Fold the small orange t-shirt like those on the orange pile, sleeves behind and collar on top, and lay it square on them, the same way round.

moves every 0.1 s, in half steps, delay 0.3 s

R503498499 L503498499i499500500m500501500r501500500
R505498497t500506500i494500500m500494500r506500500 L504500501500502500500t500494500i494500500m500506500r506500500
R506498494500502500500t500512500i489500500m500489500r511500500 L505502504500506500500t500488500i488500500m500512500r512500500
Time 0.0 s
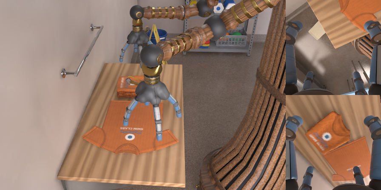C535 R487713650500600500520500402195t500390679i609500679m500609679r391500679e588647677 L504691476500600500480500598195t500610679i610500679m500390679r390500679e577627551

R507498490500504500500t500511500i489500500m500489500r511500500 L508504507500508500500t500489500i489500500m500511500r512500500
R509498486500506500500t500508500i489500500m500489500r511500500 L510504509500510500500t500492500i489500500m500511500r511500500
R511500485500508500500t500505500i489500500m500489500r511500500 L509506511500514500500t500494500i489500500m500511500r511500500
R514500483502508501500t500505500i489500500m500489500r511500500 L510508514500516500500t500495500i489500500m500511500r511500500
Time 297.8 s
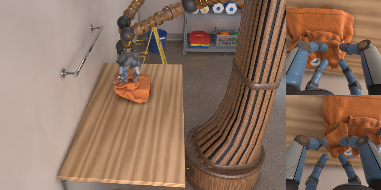C535 R467735667501600495430497429050t500465679i535500679m500535679r466500679e520623751 L474735630500600506569504428050t500535679i534500679m500465679r465500679e566637668

R504508495e497502491 L504508499
R504514493 L504516501
R503518490 L506520502
R505522491 L506522502
R504522493 L506522502
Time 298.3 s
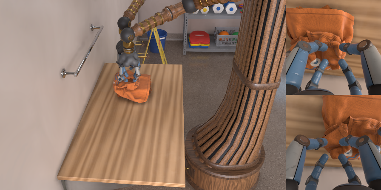C535 R467737667501600495430497429050t500465679i535500679m500535679r466500679e519623750 L474737631500600506569504428050t500535679i534500679m500465679r465500679e566638668

R504522495 L506522502
R504522495 L504522501e492504491
R505524497 L504524499
R503522497 L503524499
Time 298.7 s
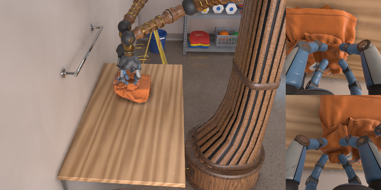C535 R467743665501600495430497429050t500465679i535500679m500534679r466500679e520627748 L475743631500600506569504427050t500535679i534500679m500465679r465500679e567641667

R503522499 L503522497
R503522499 L503520497
R503518499e499508489 L503516499
R503510499 L501512498
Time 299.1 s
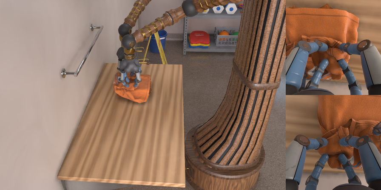C535 R468747665501600495430497429050t500465679i535500679m500534679r466500679e520630746 L475747632500600506569504427050t500535679i534500679m500465679r465500679e566642665

hold
R503500499
L503498499
hold
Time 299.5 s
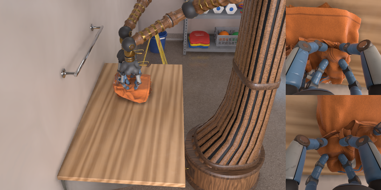C535 R468750665501600495430497429050t500465679i535500679m500534679r466500679e520631745 L475750631500600506569504428050t500535679i534500679m500465679r466500679e566644664

hold
Rm500501500
R503500499m500501499 L503500499
R503502499i500500499 L503502499
Lr499500501
hold
R501500498
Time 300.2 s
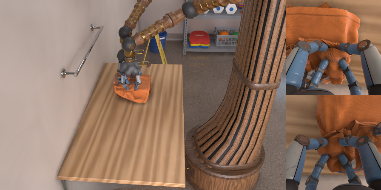C535 R468751665501600495430497429050t500465679i535500678m500535678r466500679e520632745 L475751632500600506569504428050t500535679i534500679m500465679r466500679e566644664

R501502498 L503502499
Ri500499501m500500501
hold
R503502499 Lr499500500
L501502498
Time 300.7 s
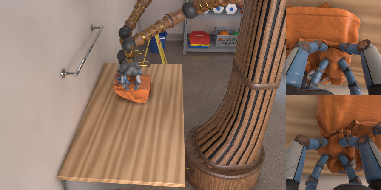C535 R468751665501600495430497429050t500465679i535500679m500535678r466500679e520632745 L475751632500600506569504428050t500535679i534500679m500465679r465500679e566644664

Rm500501501
L503502499
Ri500500501 Li501500500
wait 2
Lr498500501
Rt500505500i494500500m500496501r506500500 Lt500495500i495500500m500505500r504500500
Rm500495500
R503502499t500505500i493500500m500495500r506500500 Lt500495500i495500500m500505500r505500500
Rt500506499i493500499m500494499r507500499 Lt500495500i494500500m500505500r504500500
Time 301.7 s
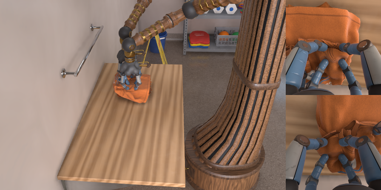C535 R468751665500600494430496429049t500465679i534500679m500534679r466500679e520632745 L475751632500600506569504428050t500535679i535500679m500466679r466500679e566644664

Rt500506500i493500499m500494500r507500499 L503502497t500495500i494500500m500505500r504500500
Rt500505500i494500499r507500499 Lt500494500i494500499m500506500r505500500
Rt500505500i494500500m500494500r506500500 Lt500494499i493500499m500506499r505500500
Rt500506500i495500500m499494500r506500500 Lt500494499i493500499m500507499r505500500
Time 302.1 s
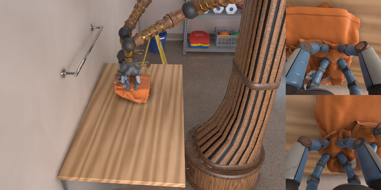C535 R468751665500600495430496429038t500472679i526500679m500529679r473500679e520632745 L475751632500600506569504428038t500528679i529500680m500471679r471500679e566644664

Rt500506499i494500499m499493499r507500499 Lt500494500m500506500r506500500
R503502497t500507499i493500499m499493499r508500498 L503502499t500495500i493500499m500506500r506500500
Rt500507499m500493499r509500498 Lt500494499i493500499m500507499r506500499
Ri494500499m500493499r508500498 Lt500493499i493500499m500508498r507500499
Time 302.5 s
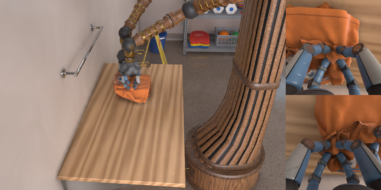C535 R467751665500600495430496429028t500478680i521500680m501525680r477500681e520632745 L475751632500600506569504428026t500522679i524500680m500476679r475500679e566644664

R505502497t500501499i493500499m500497499r503500498 Li492500499m500503499r507500499
R505502497i492500499r502500498 L503502497i497500499r508500499
Ri492500498 Lt500490495i484500492m500516492r515500492
Rt500505498i491500495m500491496r509500496 Lt500481489i471501482m500529483r528501483
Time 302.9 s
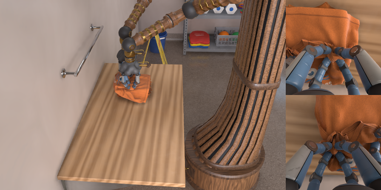C535 R467750665500600495430497429019t500482680i517500680m500520680r481500681e520632745 L475751632500600506569504428017t500517680i521500681m500480680r479500680e566644664

R503502499t500514493i479500486m500479488r522500488 Lt500475483i462501473m500538474r536501473
R503500499t500522487i468500476m500468479r533500478 Lr534500475
Rt500522486i466500474m500467477r533500477 Lt500477485i466501475m499534476
R503502499t500522486r530500478
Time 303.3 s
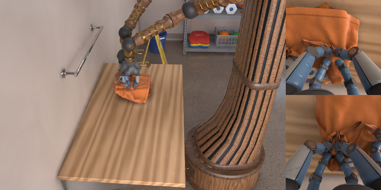C535 R468751665500600495430497429013t500484678i513500679m500517678r485500678e520632745 L475751632500600506569504428009t500513678i516499679m501484678r484500679e566644664

hold
Rt500521486
hold
L503502499
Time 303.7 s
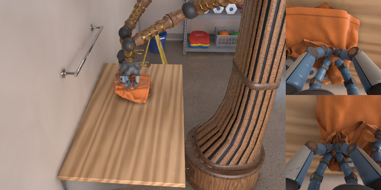C535 R468751665500600495430497429011t500485678i512501679m500516678r488500677e520632745 L475751632500600506569504428009t500513678i516499679m501484678r484499679e566644664

hold
hold
hold
L503504499
hold
R503502497 L503502499
hold
R503502499
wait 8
R504498499 L501498496
R506492500500498500500 L499492496500498500500
R508486500 L499486497500496500500
R510480503499496502500 L497480497500496500500
R511474504 L497472495499494502500r533501476
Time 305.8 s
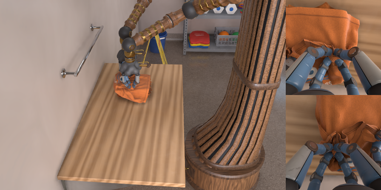C535 R468750665501600495430497429011t500485678i512501679m500516678r488500677e520631745 L475750631500600506569504428009t500513678i516499679m501484678r484499679e566644664

R511472504502496501500 L497468495499494502500
R511470504502496501500 L499470496500494500500
R510470503500496500500 L500472492499494497500
R510472503e498482508 L500472492e487482500
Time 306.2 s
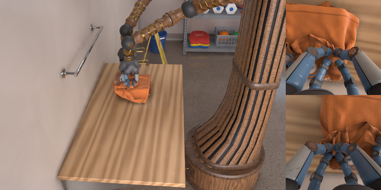C535 R470745667500600495432496427011t500486678i512501679m500516678r488500677e521629749 L474745631499600505572504431009t500513678i515499679m501484678r484499678e566642666

R511472504 L500470492
R509470505 L500468492
R510470503500502500500 L503470490500502500500
R510470503500504500500 L505470491
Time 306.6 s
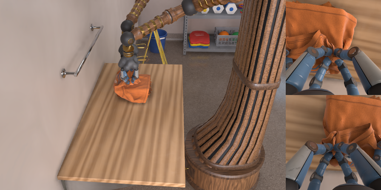C535 R471740667500600495433496426011t500486678i512501679m500516678r488500677e521624752 L473740630500600505574503433009t500513678i515499679m501484678r484499678e565638667

R510470503501504498500 L506470489500504500500
R509470505 L505470491
R509470505500502500500 L506472489500502500500
R507474504e498484506 L506474489500502500500e491486501
